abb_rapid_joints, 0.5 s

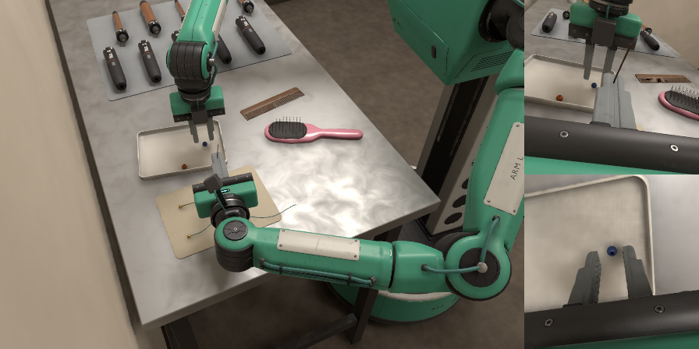R joints 79 18 -90 82 -100 86 -20, 632 -30 37, 0 0 -100, -99 10 0, 24. L joints 46 39 -51 79 143 -67 94, 630 127 115, -9 -99 -6, -100 9 4, 0. Torso joints 639. Base. Camera 716 741 789, -18 -62 -76, -95 31 -3
T_ROB_R: MoveAbsJ [79.5,17.9,-89.6,81.8,-99.7,86.0,-19.8], vmax, fine, tool0;
T_ROB_R: g_MoveTo 24.0;
T_ROB_L: MoveAbsJ [46.3,39.3,-50.9,78.9,142.9,-67.4,94.1], vmax, fine, tool0;
T_ROB_L: g_MoveTo 0.0;
Set_torso [638.8];
Set_base [0.0,0.0,0.0];

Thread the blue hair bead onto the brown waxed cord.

Set_base [0.1,0.0,0.0];
